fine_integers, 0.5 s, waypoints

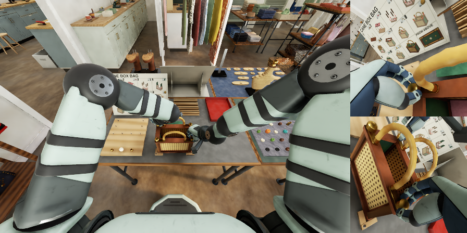R 424 -90 147, 0 -1 -100, 89 46 -1, 13, tips 12 27 104, 20 54 105, 4 53 104, -8 34 52. L 514 91 148, 0 0 -100, -80 -61 0, 13, tips 15 -28 103, 20 -53 104, 5 -55 105, -8 -34 53. Base. Head 0 50. Camera 132 -2 681, 64 0 -77, 0 -100 0
42364,-9011,14694,16326,26838,-101,1330,1184,2718,10392,2049,5360,10482,438,5256,10411,-834,3406,5158,51388,9080,14793,-28130,13942,51,1316,1503,-2828,10333,1969,-5313,10448,460,-5494,10482,-811,-3392,5273,0,0,0,-10,8788

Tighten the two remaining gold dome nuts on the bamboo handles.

42583,-8860,14859,25918,17679,-98,11,1381,4102,9895,1894,4554,10281,459,4771,10232,-836,3528,4837,51352,9351,14706,-19890,24349,21,0,1261,-4377,9758,1867,-4601,10217,536,-4609,10168,-811,-3395,5024,5,4,0,14,8788
